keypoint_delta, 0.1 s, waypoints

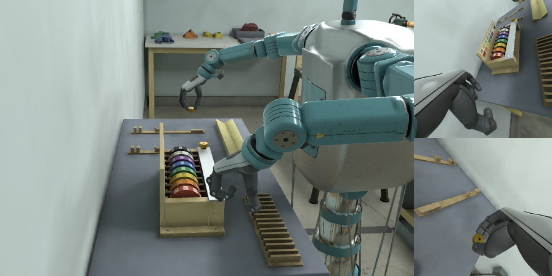R -54 534 1881, 0 100 0, -96 0 -27, 20, tips 16 27 124, 24 63 125, 6 62 125. L 61 427 799, 0 100 0, 78 0 -62, 30, tips 16 -15 107, 16 -78 108, 6 -44 74. Base. Camera 601, 1 34 94, 100 -3 0

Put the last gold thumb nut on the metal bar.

R501427490485501496513500504t499511497i499495499m500495499 L500500499497501504504500498t500500500i500500500m500500500 B500501500
